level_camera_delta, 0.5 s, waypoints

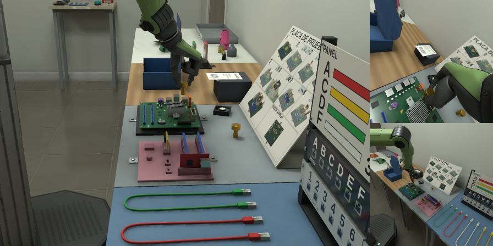R 5 362 1165, -3 100 -2, 84 3 54, 10, tips 15 29 124, 16 63 125, 6 44 63, -10 42 56. Base. Camera 1273, 1 39 92, 100 -2 0

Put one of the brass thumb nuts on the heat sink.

R472501515500495500490t501513496i502488496m500500500r500500500
